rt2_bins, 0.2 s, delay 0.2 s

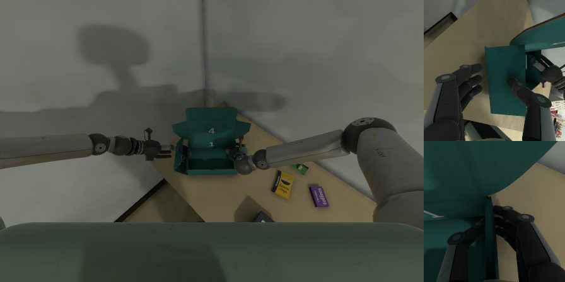R 550 -123 42, 72 1 -69, 0 -100 -1, 4, tips 0 -15 145, 23 5 147, 0 6 146, -23 7 146. L 506 195 97, 30 -65 -70, -14 -76 64, 45, tips 0 32 145, 23 -30 147, 0 -30 147, -23 -30 147. Base. Head 0 57. Camera 123 2 775, 54 0 -84, 0 -100 0

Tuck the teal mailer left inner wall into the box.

0 128 128 128 128 128 128 255 128 128 128 128 128 127 128 128 127 128 128 129 134 109 127 135 123 143 164 128 128 128 128 128 128 128 128 128 128 128 128 128 128 128 128 128
